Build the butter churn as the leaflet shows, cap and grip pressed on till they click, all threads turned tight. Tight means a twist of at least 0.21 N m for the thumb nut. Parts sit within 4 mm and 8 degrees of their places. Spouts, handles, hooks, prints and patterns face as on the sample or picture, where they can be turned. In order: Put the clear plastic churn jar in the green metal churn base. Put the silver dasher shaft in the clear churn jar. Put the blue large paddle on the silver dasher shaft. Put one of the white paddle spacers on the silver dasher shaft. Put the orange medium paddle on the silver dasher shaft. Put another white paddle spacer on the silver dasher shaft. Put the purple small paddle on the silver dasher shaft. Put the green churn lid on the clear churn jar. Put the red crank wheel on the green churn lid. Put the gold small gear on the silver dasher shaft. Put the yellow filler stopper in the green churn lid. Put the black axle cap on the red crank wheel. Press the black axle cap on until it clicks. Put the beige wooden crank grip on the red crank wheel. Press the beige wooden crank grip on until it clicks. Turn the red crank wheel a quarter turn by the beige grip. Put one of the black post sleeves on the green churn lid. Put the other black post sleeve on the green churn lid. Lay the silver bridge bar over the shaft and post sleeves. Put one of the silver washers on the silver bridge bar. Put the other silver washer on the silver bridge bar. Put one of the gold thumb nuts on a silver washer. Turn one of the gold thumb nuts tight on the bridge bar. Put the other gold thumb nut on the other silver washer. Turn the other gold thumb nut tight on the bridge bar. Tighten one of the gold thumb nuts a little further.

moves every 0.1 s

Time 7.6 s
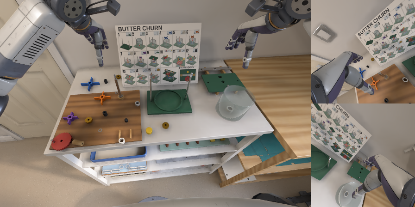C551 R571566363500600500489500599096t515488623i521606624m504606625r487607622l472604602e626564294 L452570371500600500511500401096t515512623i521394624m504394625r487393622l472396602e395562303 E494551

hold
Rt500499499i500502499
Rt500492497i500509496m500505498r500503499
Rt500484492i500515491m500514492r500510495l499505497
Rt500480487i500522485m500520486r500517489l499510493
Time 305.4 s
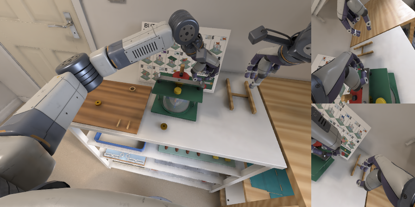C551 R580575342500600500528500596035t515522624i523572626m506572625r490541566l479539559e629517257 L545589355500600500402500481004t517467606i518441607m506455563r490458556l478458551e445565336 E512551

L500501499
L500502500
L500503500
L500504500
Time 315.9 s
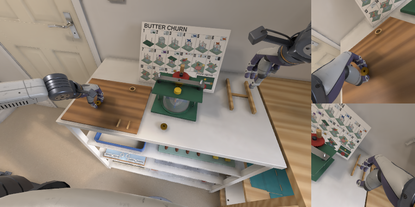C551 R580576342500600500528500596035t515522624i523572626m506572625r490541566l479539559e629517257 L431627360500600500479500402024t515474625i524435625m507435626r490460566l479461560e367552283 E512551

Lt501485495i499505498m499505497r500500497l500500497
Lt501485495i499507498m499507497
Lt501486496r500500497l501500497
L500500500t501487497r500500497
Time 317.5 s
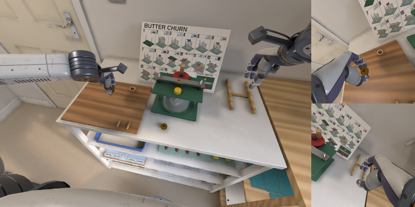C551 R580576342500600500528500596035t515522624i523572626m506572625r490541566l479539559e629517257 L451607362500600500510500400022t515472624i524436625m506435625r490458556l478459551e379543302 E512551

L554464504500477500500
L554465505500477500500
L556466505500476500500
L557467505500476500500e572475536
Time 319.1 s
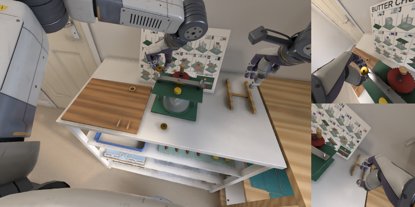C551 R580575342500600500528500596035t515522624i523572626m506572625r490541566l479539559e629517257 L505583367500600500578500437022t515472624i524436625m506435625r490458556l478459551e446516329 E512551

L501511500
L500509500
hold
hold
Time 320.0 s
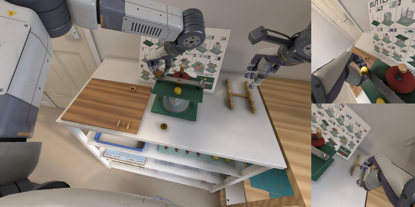C551 R580576342500600500528500596035t515522624i523572626m506572625r490541566l479539559e629517257 L505588366500600500578500437022t515472624i524436625m506435625r490458556l478459551e447519330 E512551

hold
hold
hold
L500500500500522500500t502483495i498509498m500509497r500499500l500499500
L500500500500545500500e463495496
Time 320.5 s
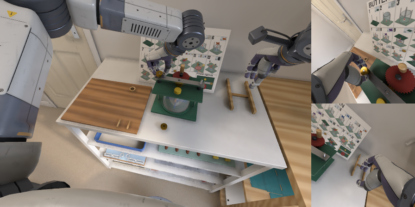C551 R580576342500600500528500596035t515522624i523572626m506572625r490541566l479539559e629517257 L505588366500600500577500436022t515472624i524436625m506435625r490458556l478459551e445519330 E512551

L500500499500558499500
L500500499500559499500e446502492
L500500499500560500500i499509497
L500500499500559500500e447512489
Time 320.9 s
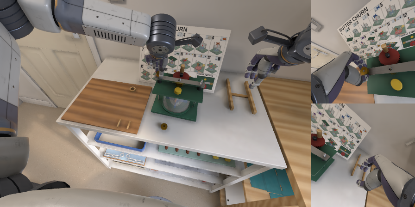C551 R580576342500600500528500596035t515522624i523572626m506572625r490541566l479539559e629517257 L505588366500600500501500400021t515471624i523436625m506435625r490457556l478458551e425520327 E512551

L500500499500555500500
L500500499500552499500e465512490
L500500499500549499500
L500500499500546499500
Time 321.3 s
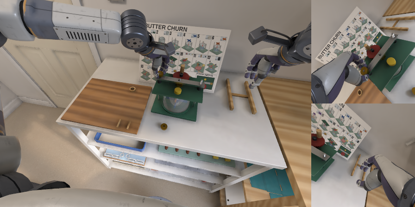C551 R580576342500600500528500596035t515522624i523572626m506572625r490541566l479539559e629518256 L505588366500600500435500424021t515471624i524436625m506435625r490457556l478458551e410525324 E512551

L500500499500543500500
L500500499500543500500e495534507
L500500499500545500500
L499501500500547500500
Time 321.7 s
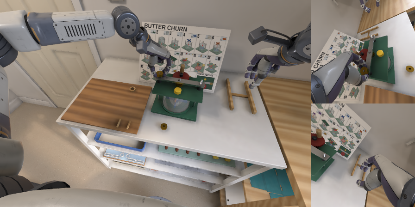C551 R580576342500600500528500596035t515522624i523572626m506572625r490541566l479539559e629517256 L504588366500600500406500466021t515471624i524436625m506435625r490457556l478458551e407537326 E512551

L499500500500551500500
L500500500500555500500
L500501500500558500500e544514518
L500500500500559500500t500483495
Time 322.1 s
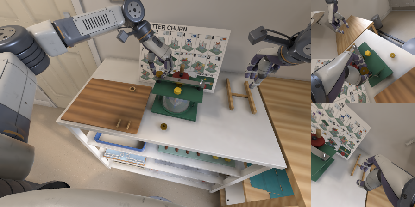C551 R580576342500600500528500596035t515522624i523572626m506572625r490541566l479539559e629517256 L504588366500600500410500544021t515471624i524436625m506435625r490457556l478458551e419546332 E512551

L500500500500559500500e560501515
L500501500500555500500t500488497i499506498m500506498
L500500500500535501500t500496499i500502499m500502499
Lt500501500i500499500m500499500
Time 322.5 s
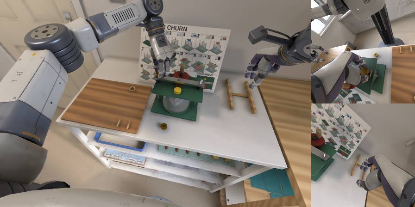C551 R580575342500600500528500596035t515522624i523572626m506572625r490541566l479539559e629517256 L504588366501600499459501591022t515472625i524436625m506435625r490457556l478458551e439546336 E512551

Lt500503500i500496500m500496500
Lt500503500i500496500m500495500
hold
Li500498500m500499500r500501502l500501501
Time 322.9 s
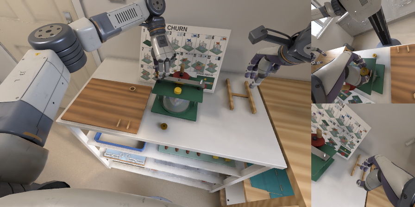C551 R580575342500600500528500596035t515522624i523572626m506572625r490541566l479539559e629517257 L504588366500600499461500592030t515476625i524432625m506430625r490457556l478458551e440546337 E512551

Ll501502503
L499500500500495500500r500502506l501502506
L499500500501475500500m500499500r500501504l500501503e471499496
L499500500501454500500i500499500
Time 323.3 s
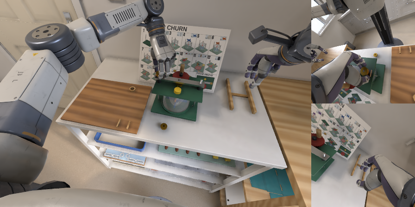C551 R580575342500600500528500596035t515522624i523572626m506572625r490541566l479539559e629517257 L504588366500600500456500590030t515476625i524431625m506431625r490459560l479460555e436546336 E512551

L499500499500441500500r500500502l500500502e438496486
L499500499500439499500
L500499499500439499500r500500502e449486481
L501499499501441499500r500500502l500500502e459476480
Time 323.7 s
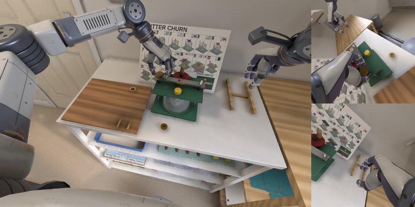C551 R580576342500600500528500596035t515522624i523572626m506572625r490541566l479539559e630518257 L504589366499600500403499525032t515476625i524430625m506430625r490459563l478460557e415544331 E512551

L501499499501447499500r500500502
L501499499501453498500e483468485
L501499500500457499500r500501501l501501501
L501499500500458499500r500501501
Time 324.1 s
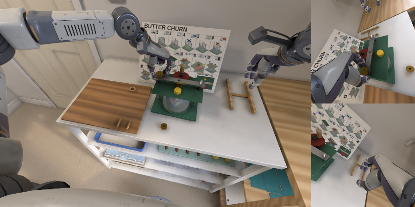C551 R580576342500600500528500596035t515522624i523572626m506572625r490541566l479539559e629518257 L504588366500600500409500459032t515476625i524430625m506430625r490459565l478460559e407532325 E512551

L501500500500458500500
L501500499500457500500e512487502
L501500500500454500500
L501500501500450499500
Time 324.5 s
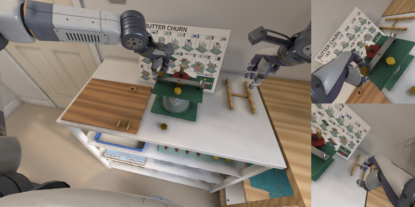C551 R580576342500600500528500596035t515522624i523572626m506572625r490541566l479539559e629518257 L504589366500600500447499415032t515476625i524430625m506430625r490460566l479461560e412525325 E512551

L501500501500445500500e541484510
L501500501500442500500
L501499500500439501500e557487510
L500500500500439501500t500496500i500502500m500503500
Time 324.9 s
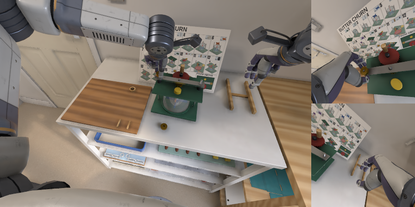C551 R580576342500600500528500596035t515522624i523572626m506572625r490541566l479539559e629517257 L505588366501600500510500401032t515476625i524430625m506430625r490460566l479461560e429520329 E512551

L500500500500438501500t500495500i500504500m500504500e558496506
L500501500499439500500t500495500m500504500
L501500499499457500500t499498500i500504500m500504500
L501501499499479501500t500500499i500504500m501504500
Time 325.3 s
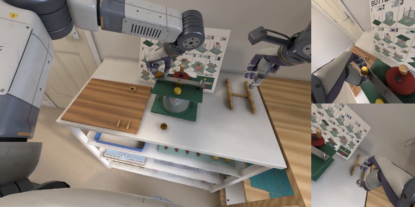C551 R580576342500600500528500596035t515522624i523572626m506572625r490541566l479539559e629517257 L504588366501600501579500439025t515473625i524433625m506433625r490460566l479461560e448520331 E512551

Lt501497499i499500500m500501500
Lt502490497i499502499m500503498r500499499l500500499
Lt502482495i499505498m500506497r500500497l501500497
Lt502480495i499508498m500508497
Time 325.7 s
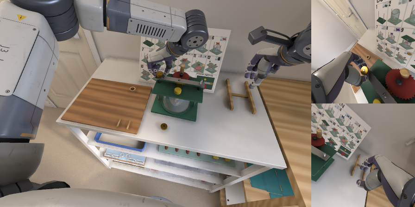C551 R580576342500600500528500596035t515522624i523572626m506572625r490541566l479539559e629517257 L505588366500600500585500447023t515472624i524433625m506434625r490460565l479461559e449521331 E512551

L500499501500502499500t502482495i499509498r500500497
L499499501500519499500r500500497l501500497
L499500501500541500500t503484495e468492496
L499500501500556500500r500500497
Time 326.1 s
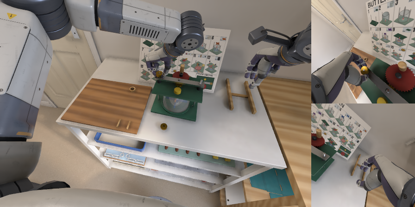C551 R580576342500600500528500596035t515522624i523572626m506572625r490541566l479539559e629518257 L505588366500600500569500428021t514470624i524434625m506435625r491460561l480461555e444520331 E512551

L500500501500561500500t503483495r500500497l500500498e446498493
L500500501500562499500
L500500500500561499500e444510489
L501500500500558500500t502483495r499499498l500499499
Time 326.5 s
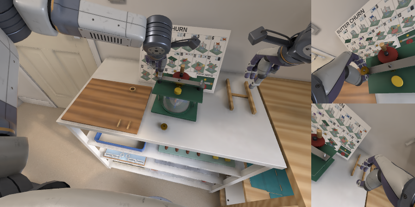C551 R580576342500600500528500596035t515522624i523572626m506572625r490541566l479539559e630518257 L504589366500600499494499400021t515471624i524434625m506435625r491460558l479461553e422521327 E512551

L501500500500555500500e460512489
L501500500500551499500
L501500500500547499500r500499499l500499499e477514494
L501500500500544499500
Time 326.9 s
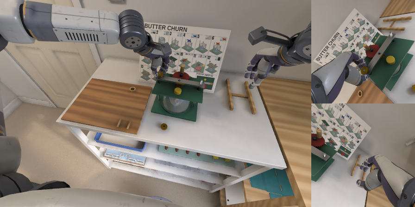C551 R580576342500600500528500596035t515522624i523572626m506572625r490541566l479539559e630518257 L504589366500600499437499423021t515471624i524434625m506435625r490460557l479460552e409527324 E512551

L501500499500543500500e493518502
L501500499500542500500t501483495r500498499l500499499
L501500499501541500500
L501500499500544500500e513524512
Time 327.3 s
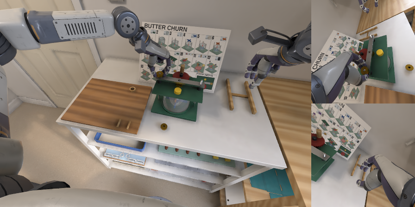C551 R580576342500600500528500596035t515522624i523572626m506572625r490541566l479539559e629517256 L504588366500600500405500469021t515471624i524434625m506435625r490458556l478459551e408535325 E512551

L501500499500550500500
L501500499500555500500
L501500499500559500500e547517520
L501500499500562500500
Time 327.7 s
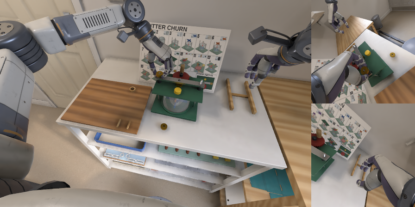C551 R580576342500600500528500596035t515522624i523572626m506572625r490541566l479539559e629517256 L504588367500600500411500545021t515471624i524434625m506435625r490457556l478458551e420544332 E512551

L501500499500562500500e562505515
L501500498500553500500t501490497i499505498m500504498
L500500498500532501500t500498500i500501500m500501500
Lt500501500i500498500m500498500
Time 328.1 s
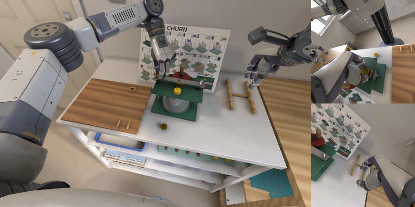C551 R580576342500600500528500596035t515522624i523572626m506572625r490541566l479539559e629517256 L505589366501600500456501590022t515472624i524434625m506436625r490457556l478458551e439546336 E512551

Lt499503500i500495501m500495501
Li500496500m500495500
Li500498500m500497500
hold
